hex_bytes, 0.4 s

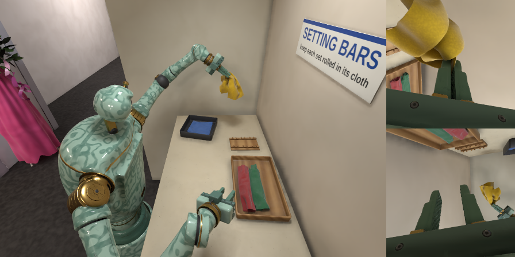R 88 572 420, 51 35 78, -86 16 49, 29. L 179 384 1078, 77 60 -19, 58 -80 -15, 3. Base. Camera 786, -3 57 82, 100 5 0

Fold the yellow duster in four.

800800800800800800BCE43B8E57D779673A8E4FE7800800800
